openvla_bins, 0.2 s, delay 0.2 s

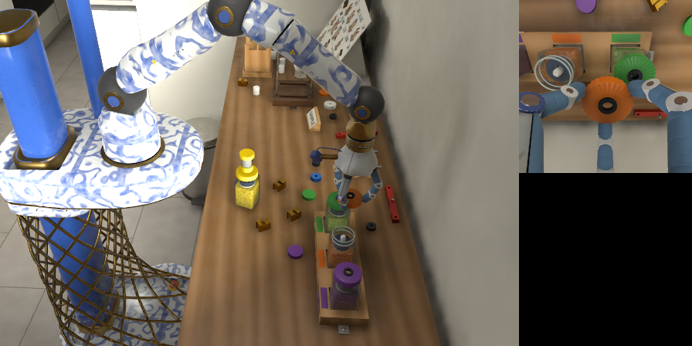R 213 55 1163, -1 77 64, 54 -53 65, 52, tips 0 -33 146, 32 18 146, -29 16 146. Base. Camera 943, 1 -77 -63

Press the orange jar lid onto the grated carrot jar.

123 143 117 128 128 128 67 128 128 128 128 128 128 128 128 128 128 128 128
